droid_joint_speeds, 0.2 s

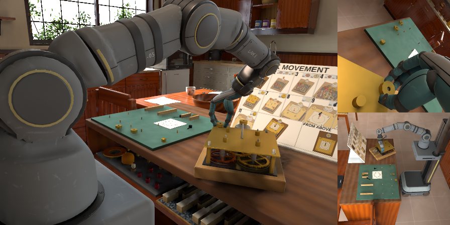R joints 10 62 17 49 21 78 -106, 576 83 98, 0 0 -100, -17 99 0, 16, tips 13 23 104, 20 53 106, 5 51 105. Torso joints 592. Base. Camera -28 -344 323, 65 71 -26, 74 -67 1

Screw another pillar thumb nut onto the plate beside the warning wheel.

[0.07, -0.18, -0.01, 0.35, 0.11, -0.33, 0.18, 0.99, 0.000, 0.000, 0.000, 0.000, 0.000, 0.000, 0.000, 0.000, 0.000, 0.000, 0.000, 0.000, 0.00]
